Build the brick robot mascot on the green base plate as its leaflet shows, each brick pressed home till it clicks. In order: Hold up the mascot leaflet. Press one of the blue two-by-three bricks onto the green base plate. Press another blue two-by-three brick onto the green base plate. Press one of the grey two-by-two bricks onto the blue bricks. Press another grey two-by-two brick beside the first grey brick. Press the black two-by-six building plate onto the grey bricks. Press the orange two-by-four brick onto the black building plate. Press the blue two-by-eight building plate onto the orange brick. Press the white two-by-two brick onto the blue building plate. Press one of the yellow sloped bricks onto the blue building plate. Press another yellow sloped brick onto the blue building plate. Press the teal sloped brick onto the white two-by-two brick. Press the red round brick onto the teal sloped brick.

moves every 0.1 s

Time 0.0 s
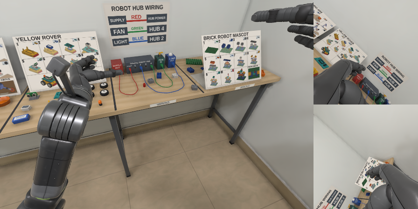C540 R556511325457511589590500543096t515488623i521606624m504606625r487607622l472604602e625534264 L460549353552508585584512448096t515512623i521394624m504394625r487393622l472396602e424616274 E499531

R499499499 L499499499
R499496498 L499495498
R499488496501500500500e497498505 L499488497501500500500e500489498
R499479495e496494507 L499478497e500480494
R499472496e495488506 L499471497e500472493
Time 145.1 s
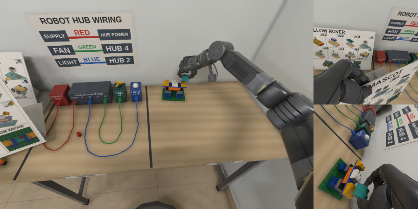C548 R536611399506590543401500514015t516526624i515567625m507545563r490542556l478542551e595575309 L341556311565576498531471410000t516460624i521448625m505449624r488451621l472450610e366545239 E491545

R463502500500490500500
R474506500500493500500
R485508500501495501500
R495506499
R499501499
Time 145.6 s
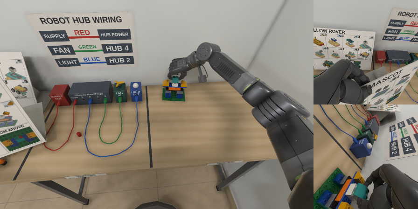C548 R525614399502590544400500505015t516526624i515567625m507545563r490542556l478542551e586577313 L341556311565576498531471410000t516460624i521448625m505449624r488451621l472450610e366545239 E491545

R501499499500500500500
hold
hold
R501500499502501500500
R502501499503501499500
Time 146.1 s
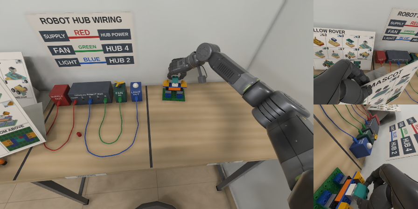C548 R525614399503589545400500505015t516526624i515567625m507545563r490542556l478542551e587577313 L341556311565576498531471410000t516460624i521448625m505449624r488451621l472450610e366545239 E491545

R502502499503501499500
R501502499e502498500
R501502499
hold
hold
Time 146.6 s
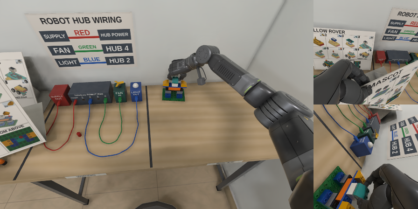C548 R525615399504588547400501506015t515526624i515567625m507545563r490542556l478542551e588577312 L341556311565576498531471410000t516460624i521448625m505449624r488451621l472450610e366545239 E491545

R501501499t502528490i504473490m500500501r500501501l500500501
R502502499t505542480i507461480
R502504499t505543479i508460479r500501500
R502507499t506543479i509459478m500500499
R502509498
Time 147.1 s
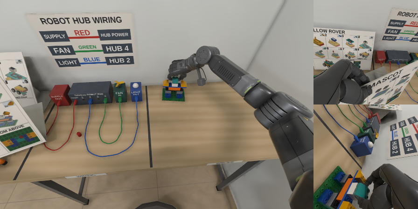C548 R526615399503588547400500506014t514528624i515567625m507545564r490543557l478542551e588578312 L341556311565576498531471410000t516460624i521448625m505449624r488451621l472450610e366545239 E491545

R503511498l501500499
R503511498
R503513498
Lt505461477i498524487r500504498
hold
